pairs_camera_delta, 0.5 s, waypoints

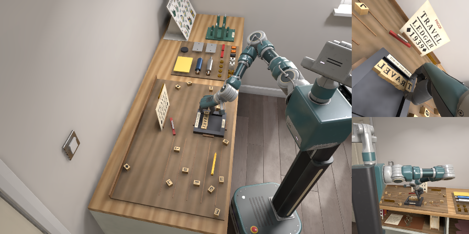R 171 -25 1510, 8 50 86, -97 -14 17, 14, tips 15 26 124, 15 65 125, 7 45 67, -10 41 59, -22 40 54. Base. Camera 2030, -2 -66 -75

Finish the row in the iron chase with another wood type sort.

position x=+0 y=+4 z=+6 grip=-14 thumb thumb_x=+1 thumb_y=+6 thumb_z=-1 index index_x=+1 index_y=-6 index_z=-1 middle middle_x=+0 middle_y=+0 middle_z=+0 ring ring_x=+0 ring_y=+0 ring_z=+0 little little_x=+1 little_y=+0 little_z=+0 | base forward=+0 left=+0 turn_left=+0.0
